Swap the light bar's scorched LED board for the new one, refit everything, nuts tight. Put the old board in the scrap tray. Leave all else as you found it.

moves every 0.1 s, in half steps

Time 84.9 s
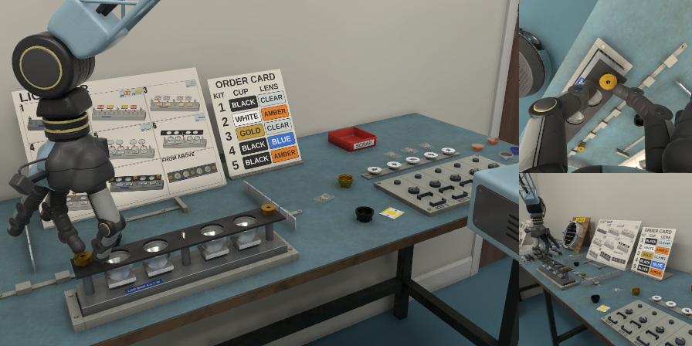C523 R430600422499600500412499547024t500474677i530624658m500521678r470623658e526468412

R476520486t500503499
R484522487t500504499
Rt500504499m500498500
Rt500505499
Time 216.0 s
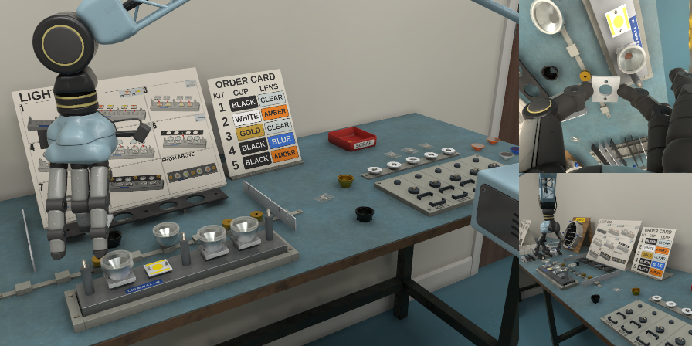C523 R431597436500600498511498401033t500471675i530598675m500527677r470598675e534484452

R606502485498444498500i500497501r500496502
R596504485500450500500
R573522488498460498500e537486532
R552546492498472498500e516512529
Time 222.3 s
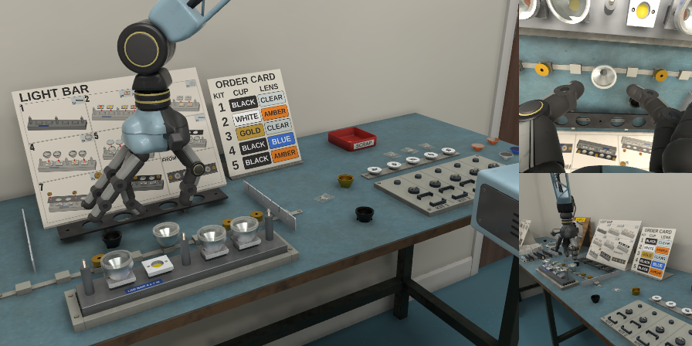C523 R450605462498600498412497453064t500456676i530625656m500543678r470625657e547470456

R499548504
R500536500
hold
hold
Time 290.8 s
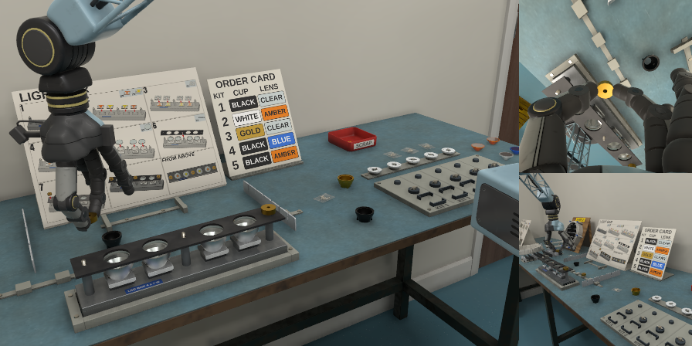C523 R423597442500600500505500600019t500478675i530599674m500519677r470603673e521476410

R505496483500408500500i500496502r500497501
R505496483498408500500
R505494483498404500500
R503496482500402502500i500498500r500497501
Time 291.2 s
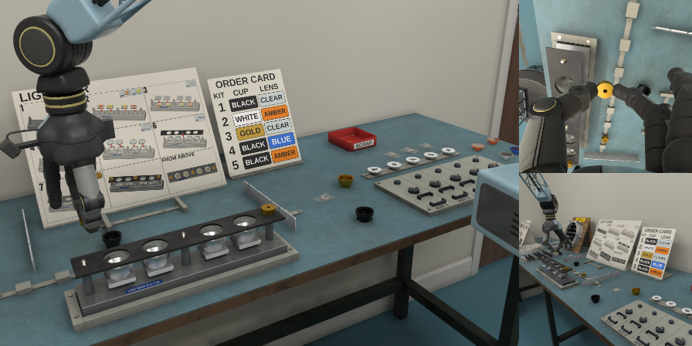C523 R424597438500600500438500579019t500478675i530596676m500519677r470600674e523474416

R503496480500402502500r500496502
R503496482500404500500
R503498482500402500500
R505500483500402500500
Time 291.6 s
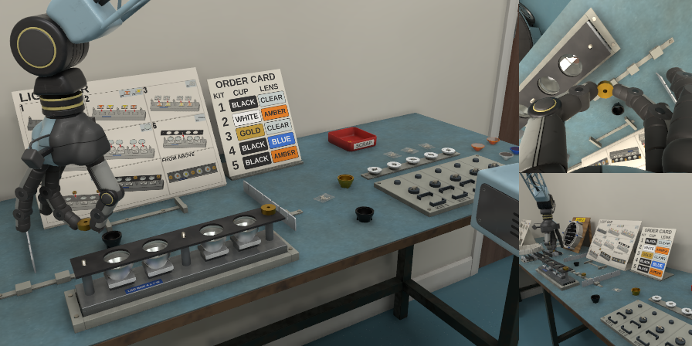C523 R424596434500600500401500517019t500478675i530595676m500519677r470596676e525474421

R505498483500402500500
R505498483500402500500
R503500482500402500500
R503498482500402502500
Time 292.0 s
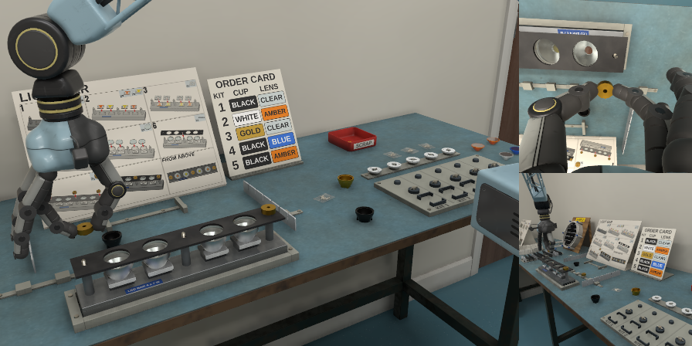C523 R425596430500600500416500446019t500478675i530595676m500519677r470596676e527474427

R505498483500404502500
R505500483500404500500
R505500483500406500500
R503500482500406500500
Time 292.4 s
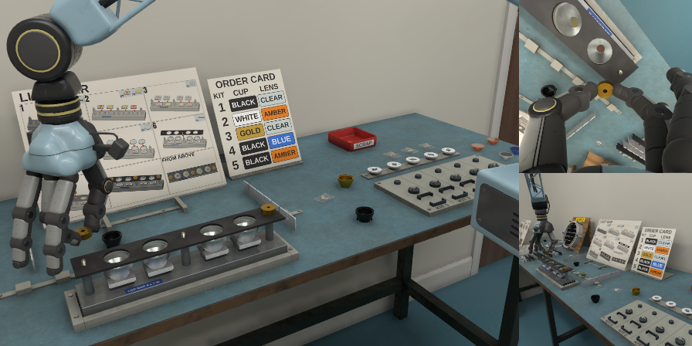C523 R425596427500600500472500404019t500478675i530595676m500519677r470596676e529476433

R503498484500406500500
R503498482500406500500
R503500482500408502500
R505500483500408502500
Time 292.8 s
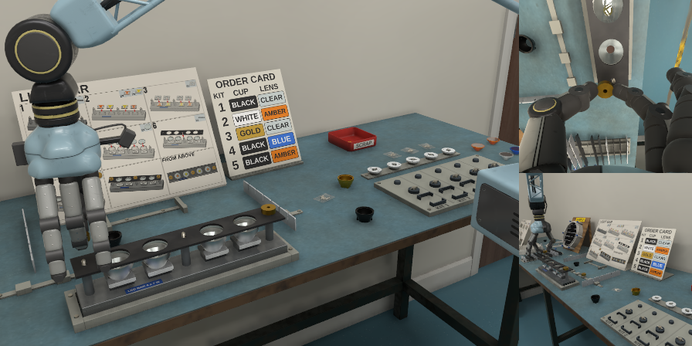C523 R426596423500600500541500409019t500478675i530595676m500519677r470596676e529478438

R505498485500406500500
R503498482500406500500
R503500482500408502500
R505500483500410502500
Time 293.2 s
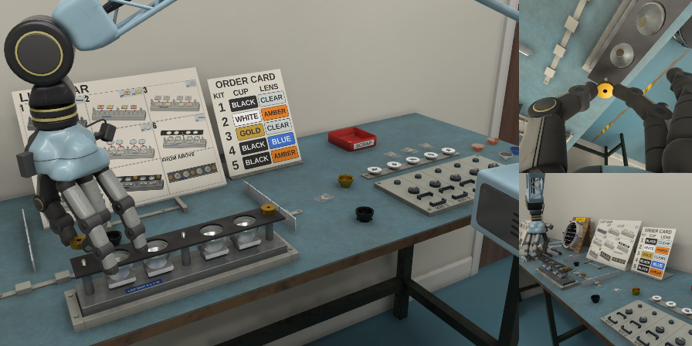C523 R426596419500600500590500457019t500478675i530595676m500519677r470596676e530482443

R505500485500420500500
R504502488500432500500
R502506490500444500500
R501508492500456500500
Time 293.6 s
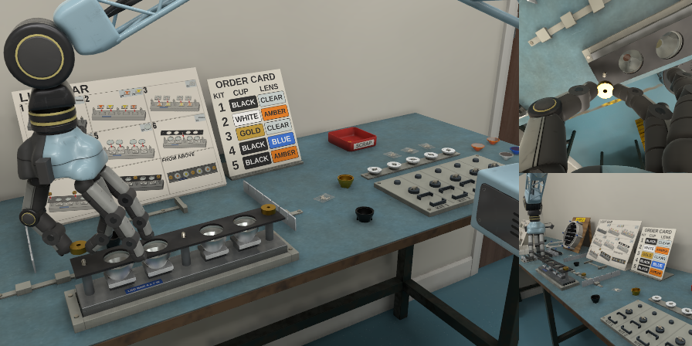C523 R427597417500600500600500504019t500478675i530595676m500519677r470596676e530485446

R501514494500474500500
R503520496500486500500
R502516498
hold
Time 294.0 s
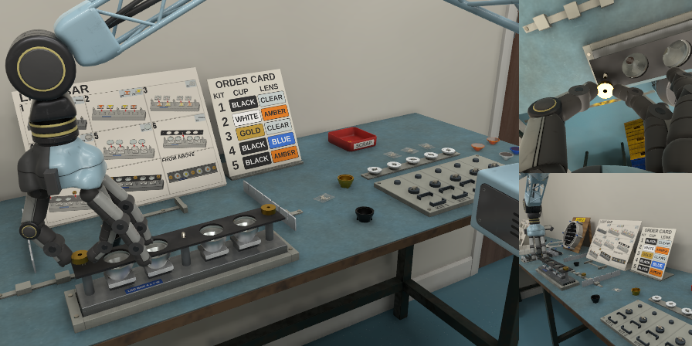C523 R427601416500600500599500514019t500478675i530595676m500519677r470596676e529488447

hold
hold
R498498510
R497500520
R498504522
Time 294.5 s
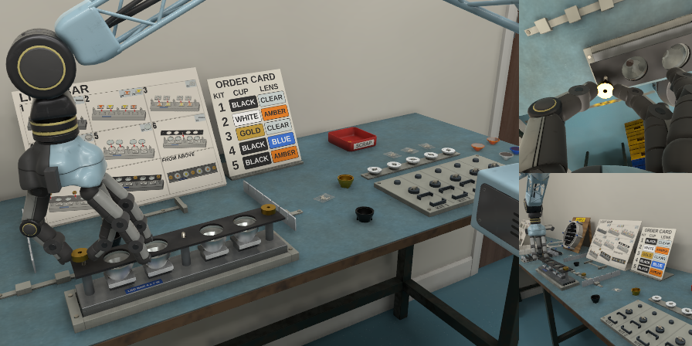C523 R427601418500600500599500514019t500478675i530595676m500519677r470596676e529488448

R500510514
R499512506
R500510502
hold
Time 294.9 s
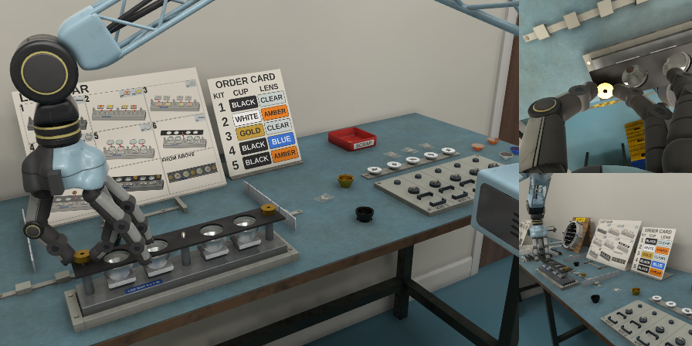C523 R426603420500600500599500514019t500478675i530595676m500519677r470596676e529490449

hold
hold
hold
R500498502500504502500t500517493m500473488r500499500e501504506
R500498500500512502500t500516494m500475489
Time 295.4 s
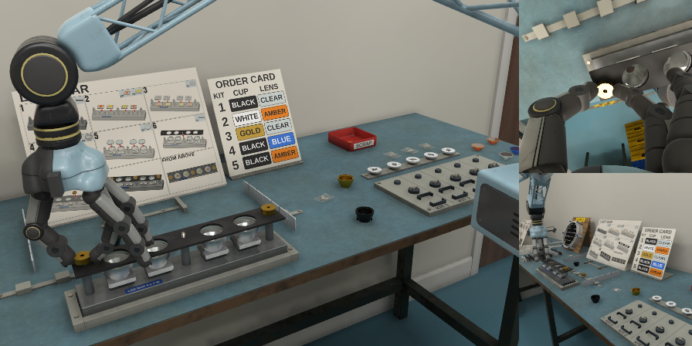C523 R426603420500600500599500513019t500478675i530595676m500519677r470595676e529490449

R500498500500534500500m500476490
R500498500500558500500t500515494
R500498500500576500500t500515495m500477491
R500498502500586500500t500514495
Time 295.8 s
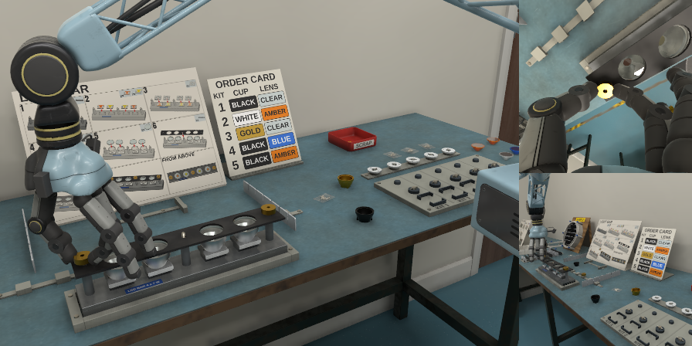C523 R427603419500600500597500474019t500477675i530595676m500519677r470595676e529487446

R500500500500588500500m500478491
R500500500500588500500
R500498500500590500500
R500500500500590500500
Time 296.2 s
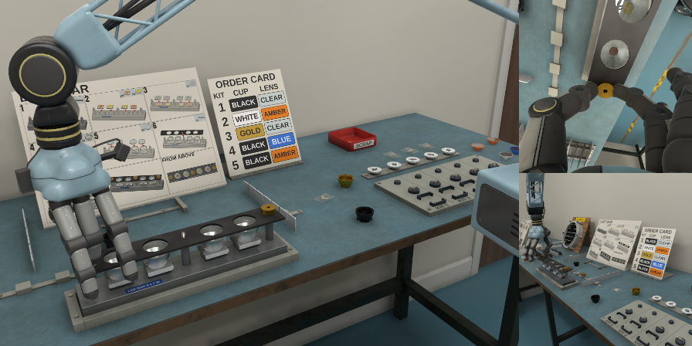C523 R426603419500600500560500420019t500477675i530595676m500520677r470595676e528482440

R500500500500592498500
R500500502500592498500
R500500500500592500500
R500498500500592500500
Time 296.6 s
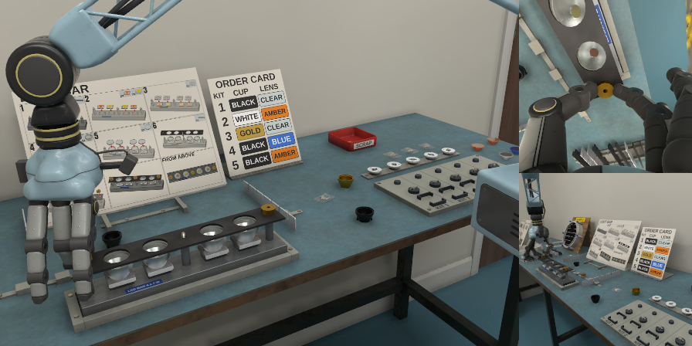C523 R426603420500600500495500400019t500478675i530595676m500520677r470595676e527478433

R500500500500592500500e496488473
R500500500500592498500
R500498500500592498500
R500500500500592500500
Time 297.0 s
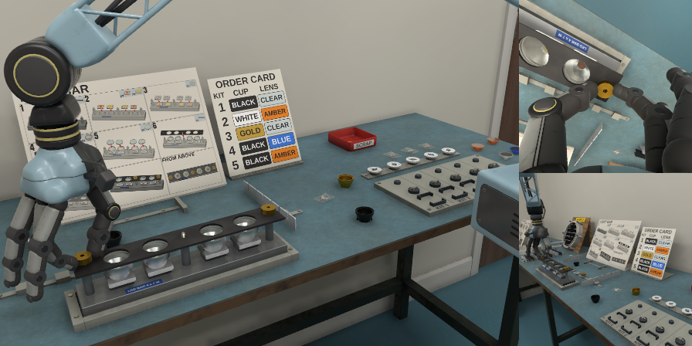C523 R426603420501600500433500426019t500477675i530595676m500520677r470595676e526476426

R500500500500594500500
R500500500500594500500
R500500500500596498500
R502500498500596500500
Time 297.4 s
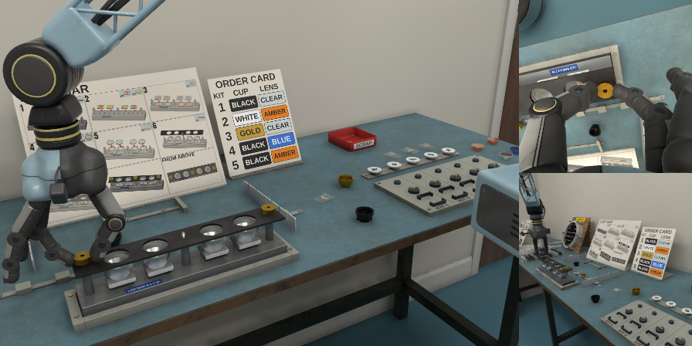C523 R426603420500600500401500488019t500477675i530595676m500520677r470595676e525473418

R500500498500596500500
R500500498500596500500
R500500500500596498500
R500500498500596498500
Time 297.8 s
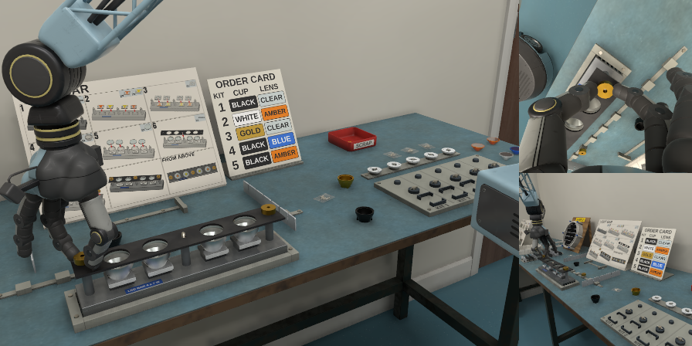C523 R426603420500600500418500557019t500477675i530595676m500520677r470595676e523472410

R500500498500596500500
R500500498500596500500
R500500498500596500500
R500500498500596500500
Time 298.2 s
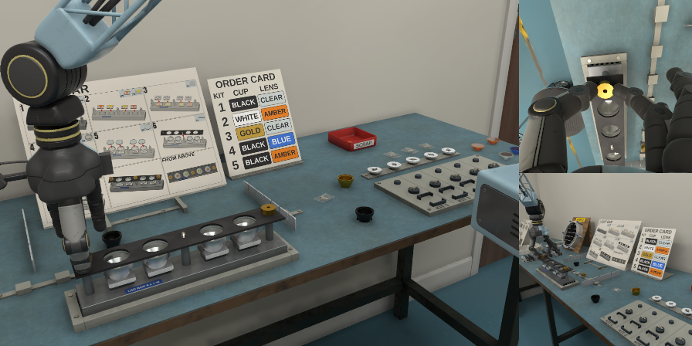C523 R426603420500600500468500595019t500477675i530595676m500520677r470595676e522471401

R500500498500596500500
R500500498500596500500
R500500498500596500500
R500500498500596500500
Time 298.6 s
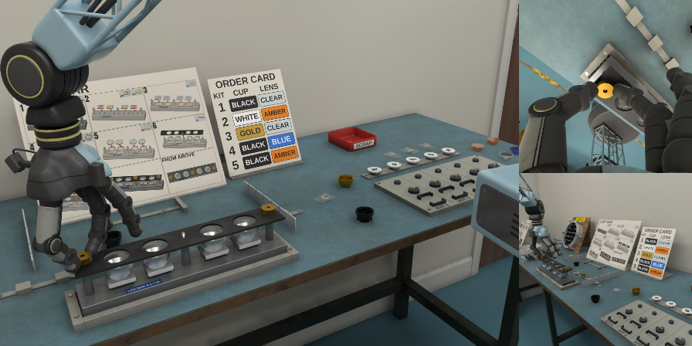C523 R426603420499600500547500589019t500477675i530595676m500520677r470595676e521472392

R500500498498596498500
R500500498498596498500
R500500498500594500500
R500500498502592500500
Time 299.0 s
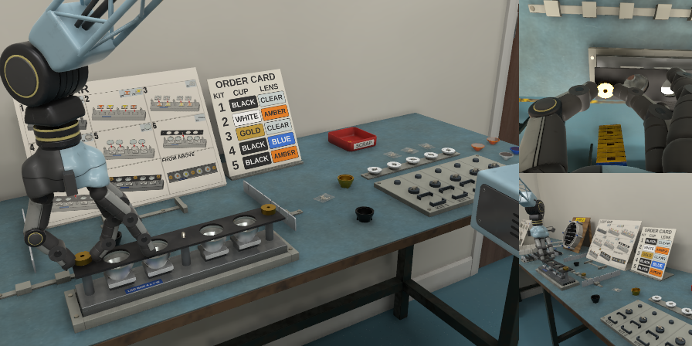C523 R426603420500600500593500536019t500477675i530595676m500520677r470595676e519474384

R500500498500592500500
R500502498500588500500
R500500498500560500500
R500500498500524500500
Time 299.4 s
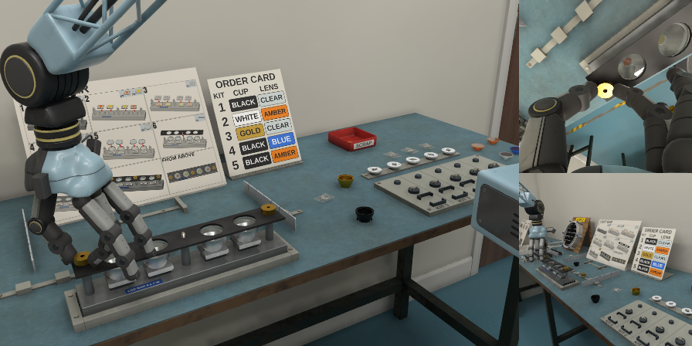C523 R426603419500600500597500477019t500477675i530595676m500520677r470595676e518477378

R500500500500504500500
hold
Rt500511496m500481493
R500496500t500505499m500492498
R500492500t500499500m500500501
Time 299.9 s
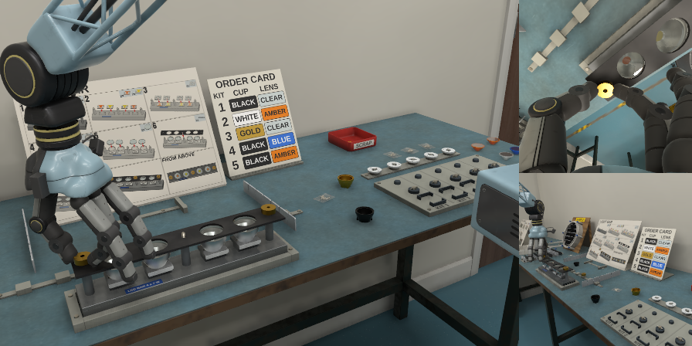C523 R426602419500600500597500475020t500477675i530595676m500520678r470595676e518477378

Rm500501500
R500494502
R502498502500496500500t500499500m500500499
R502498502500492500500t500497500i500502499m500501499r500502499
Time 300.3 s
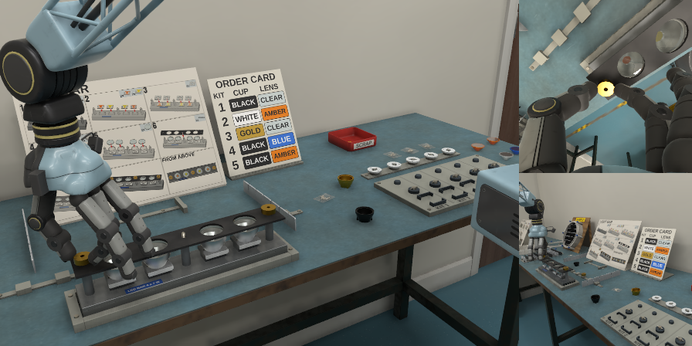C523 R426602419500600500597500476023t500476675i530595676m500523678r470595676e518476378

R500500500500464500500t500494500i500509496m500505499r500509496
R500500500500430500500t500494500i500516492m500507500r500517491
R502500500500412500500i500517490m500505500r500517490
R502498500500408500500i500516489r500516489
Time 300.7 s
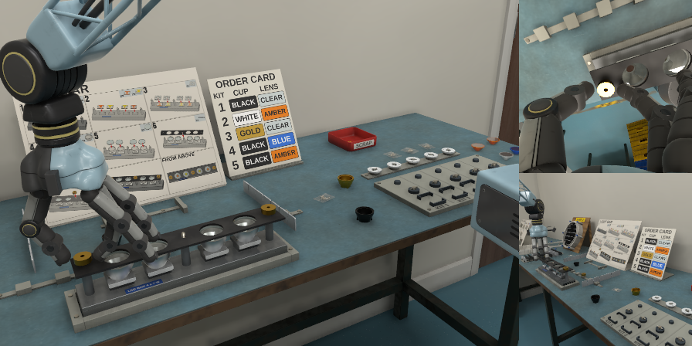C523 R426602420500600500598500519034t500470676i530609669m500528677r470609669e519475383

R500498500500408502500i500514489r500514489
R500498500500406502500r500511492
R502500500500406500500i500506495
R502500500500404500500i500503498r500503497
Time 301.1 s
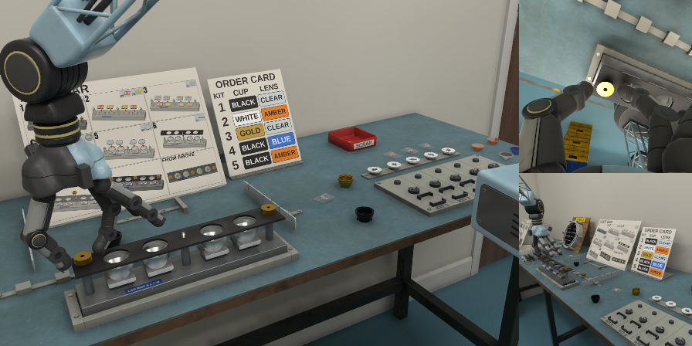C523 R426602420500600500562500578036t500469676i530622659m500529677r470624658e521472391

R500500500500404500500i500502499r500501499
R500498500500404500500i500502499
R500498500498404500500
R502500500498406500500
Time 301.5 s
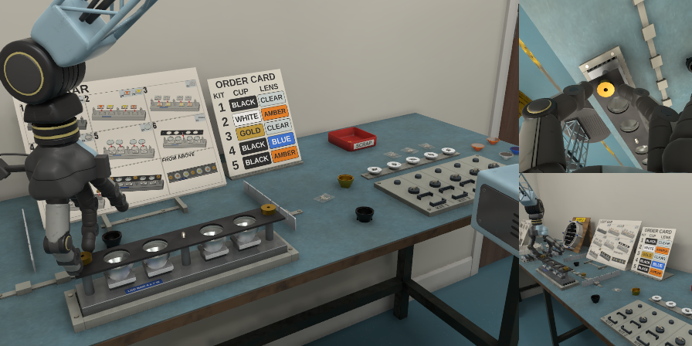C523 R426602419500600500494500600036t500469676i530625657m500529677r470625657e522471399

R502500502500406502500
R500498500500404502500
R500498500500404500500
R502500500500404500500
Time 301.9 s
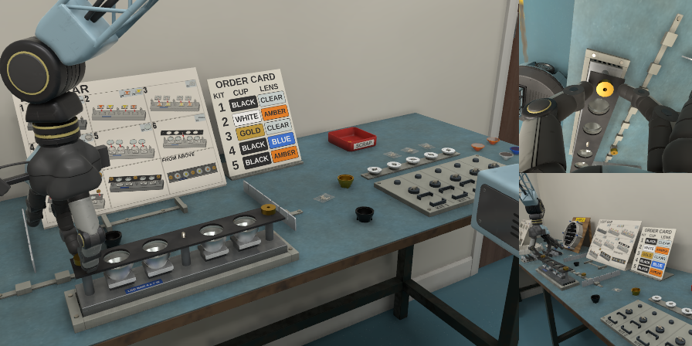C523 R426602420500600500430500571036t500469676i530625657m500529677r470625657e523471408

R502500500498404500500
R502498500498406500500
R500500502500406500500
R500500500500404502500
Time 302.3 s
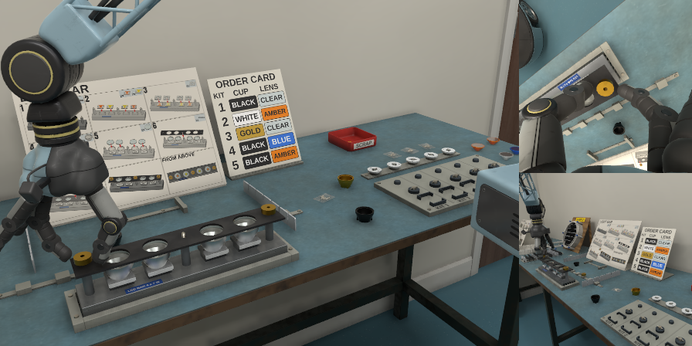C523 R426602420500600500400500507036t500469676i530625657m500529677r470625657e525472416

R500500500500404502500
R502500500500404500500
R502500498500404500500
R500498500500406500500
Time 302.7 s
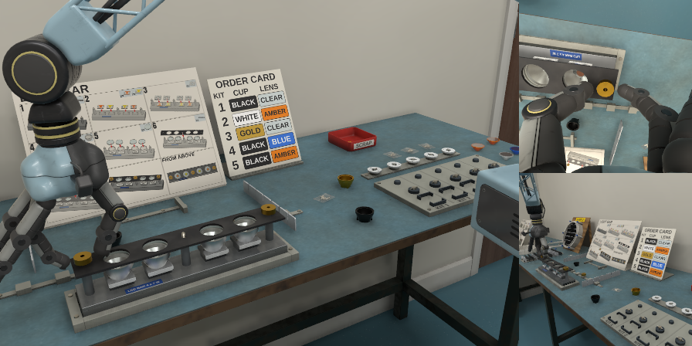C523 R426602419500600500421500439036t500469676i530625657m500529677r470625657e526474424

R500498502500408500500
R500500500500408500500
R502500500500408502500
R502498502500410502500
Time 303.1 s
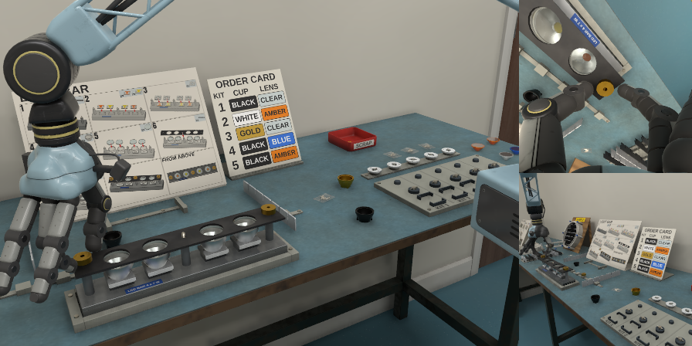C523 R426602420500600500478500402036t500469676i530625657m500529677r470625657e527477432

R500500500500410500500
R500502500500408500500
R500500500500408502500
R502498500500408502500
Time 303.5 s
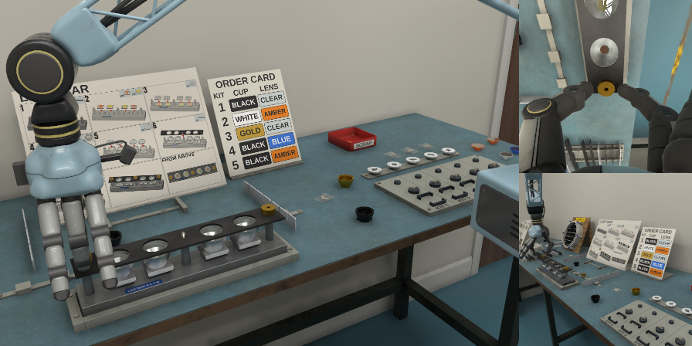C523 R426602420500600500538500407036t500469676i530625657m500529677r470625657e528481439

R502500500500410500500
R500500500500410500500
R500500502500412502500
R502500500500410502500e506544552
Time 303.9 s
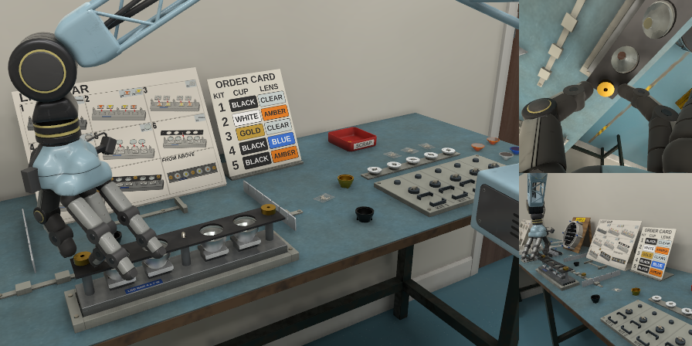C523 R426602420500600500591500459036t500469676i530625657m500529677r470625657e529486445

R502500500500408500500e508576574
R502502502500418500500e508586572
R500500502500452502500e505556543
hold
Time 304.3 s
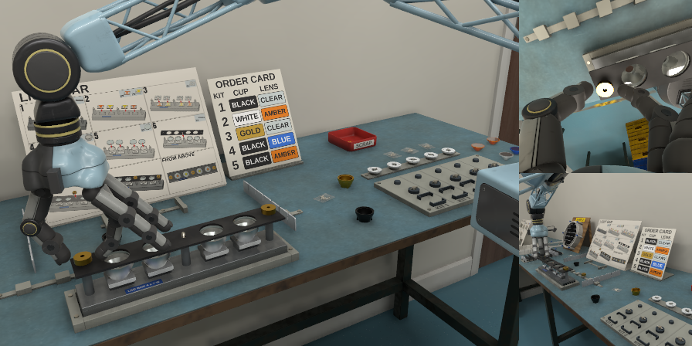C523 R426602420500600500599500514036t500469676i530625657m500529677r470625657e531500458

hold
hold
R500502500t500502500m500499500
R500502500t500505500m500495500
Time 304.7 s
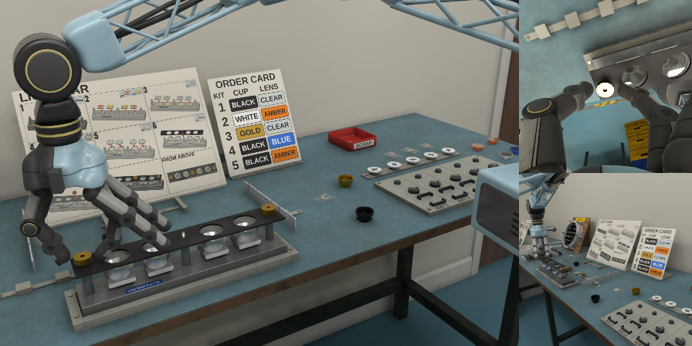C523 R426602420500600500599500514035t500470676i530625657m500528677r470625657e531500458

R500502500t500509500m500492500
Rt500504500m500491500
R502500500500502500500t500504500m500496500
Rm500498499
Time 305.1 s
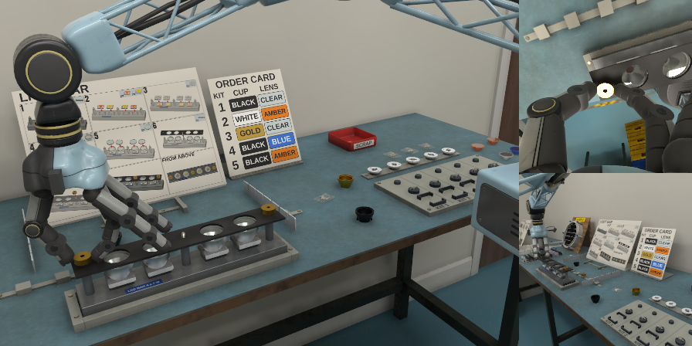C523 R426603420500600500599500513024t500475676i530625657m500522678r470625657e531501458

R500500500500504500500t500507497i500497503m500490496r500495504
R500500500500510500500t500513495i500493506m500482493r500493506
R500500498500542500500t500514495i500491508m500480492r500493506e495456467
R503500496500574498500i500492506m500480492r500492506e491418432
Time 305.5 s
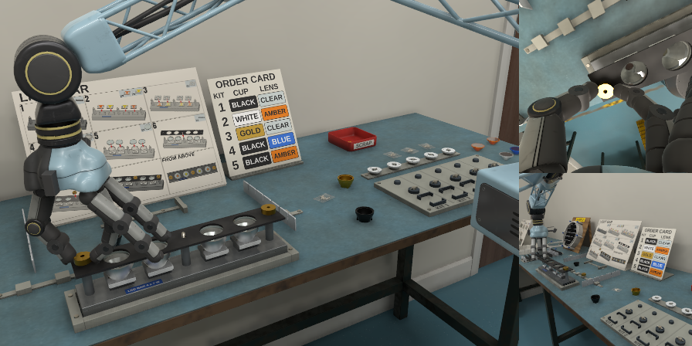C523 R426603420500600500600500492020t500477675i530618663m500521677r470618662e530497455

R500498498500590498500i500492506r500492506e491426430
R500498500500592500500i500492506m500481493r500492506
R500498502500590500500i500492505r500492505
R500498500500588498500i500492505r500492505
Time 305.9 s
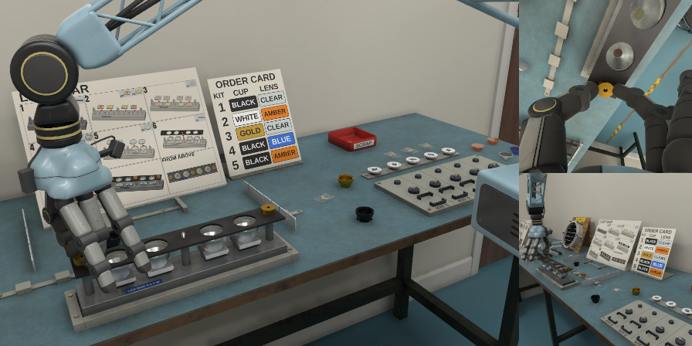C523 R426603420500600500572500431019t500478675i530608670m500520677r470608669e529485444

R500498500500588498500i500496503r500492505
R500500500500590500500i500494503r500492505
R500500500500590500500i500496502r500493504
R500498500500590500500i500501499r500496502
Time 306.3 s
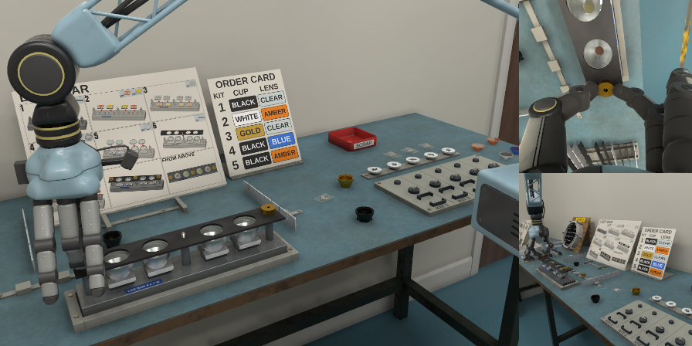C523 R426603420500600500522500402019t500478675i530600675m500521677r470600674e528481437

R500500500500592500500
R500498500498592500500r500498500
R500500500498592498500
R500500500500592498500r500497501
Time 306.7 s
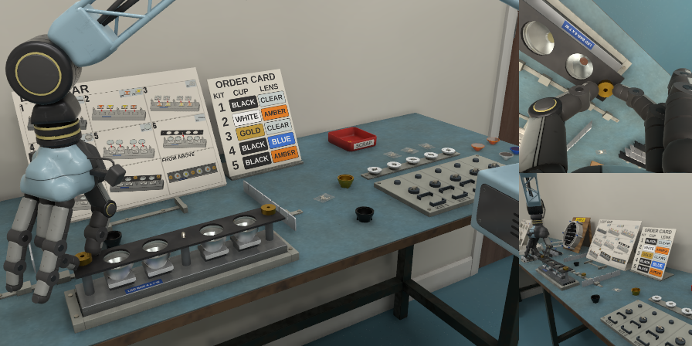C523 R426603420500600500447500415019t500478675i530602674m500520677r470597675e527477430

R500500500500594498500
R500500500500594500500
R500500500500592500500
R500500500500592500500
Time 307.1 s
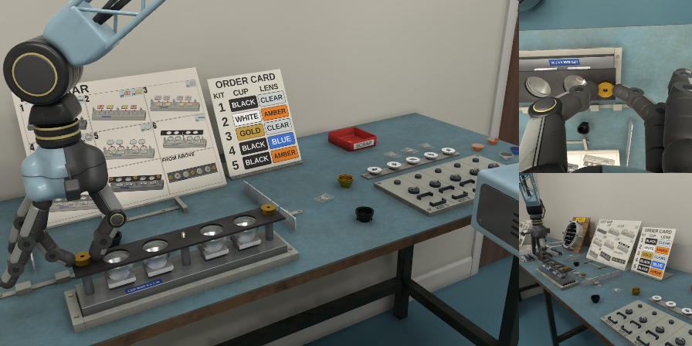C523 R426602420500600500405500470019t500478675i530603674m500520677r470595676e525474422

R500500500500594500500e497492471
R500500500500594500500
R500500500500594500500
R500500500500594498500
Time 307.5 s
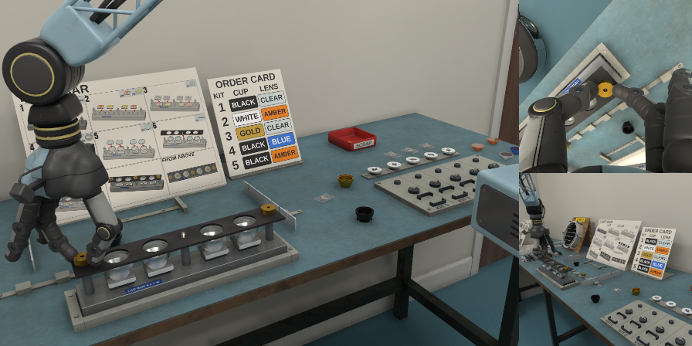C523 R426602420500600500408500539019t500478675i530603674m500520677r470595676e524472415

R500500500500596498500
R500500500500596500500
R502500500500598500500
R502500500500598500500
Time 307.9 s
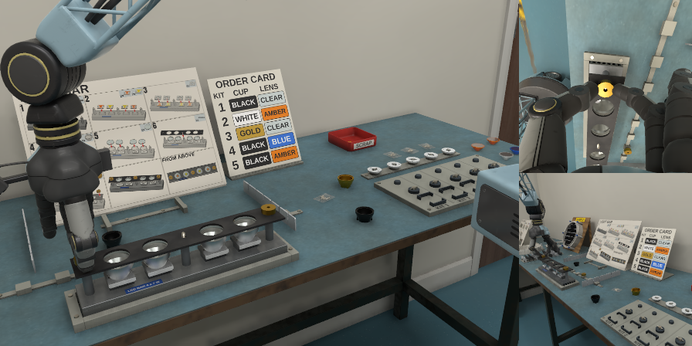C523 R426602420500600500457500591019t500478675i530603674m500520677r470595676e523471407

R500500500500598500500
R500500500500596500500
R500500500500596500500
R500500500500596498500
